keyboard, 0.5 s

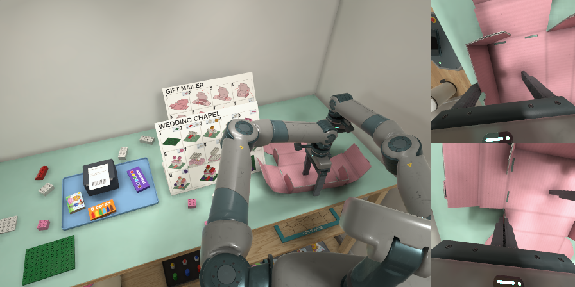R 478 954 934, 0 100 0, -99 0 -17, 2. L 379 966 759, 1 100 -8, -13 8 99, 104. Base. Camera 987, -1 70 72, 100 1 0

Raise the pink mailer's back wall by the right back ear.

R> d4 s15 x2 L> d2 r1 s5 q1 x1
